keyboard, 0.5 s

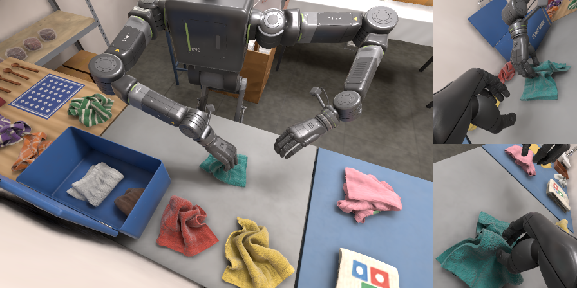R 29 678 368, -2 100 1, 94 2 -33, 12, tips 16 37 122, 21 64 125, 4 64 125, -13 61 122, -27 60 109. L 223 582 363, -34 93 -15, 85 38 37, 30, tips 15 -24 125, 21 -69 125, 4 -69 125, -13 -70 122, -28 -71 110. Base. Camera 1514, 0 84 54, 100 0 0

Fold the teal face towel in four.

R> a11 r35 w1 i2 j7 x12 thumb 0 1 0 ring -1 -2 -1 little 0 -1 0
